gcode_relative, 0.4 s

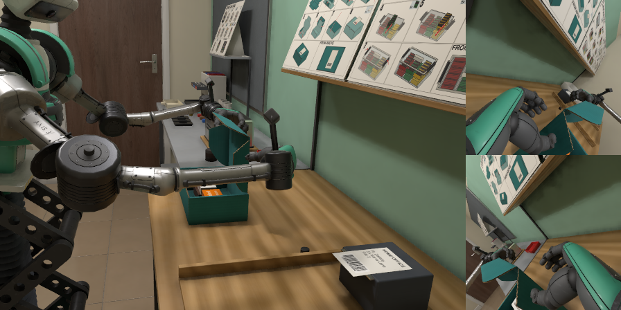R 605 -167 193, -31 91 -26, 94 33 1, 46, tips 15 16 124, 21 77 125, 4 77 125, -12 78 121, -28 80 109. L 600 148 190, -34 -90 -26, -94 35 0, 46, tips 15 -16 124, 21 -77 125, 4 -77 125, -12 -78 122, -28 -80 110. Base. Camera 313 -1041 459, 24 93 -28, 97 -24 3

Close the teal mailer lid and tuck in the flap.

T1 G91 G1 X-0.3 Y4.3 Z-2.2 A0.0 B0.3 C0.0 S45.5
T2 G91 G1 X0.3 Y-1.9 Z0.7 A0.0 B0.0 C0.0 S45.6
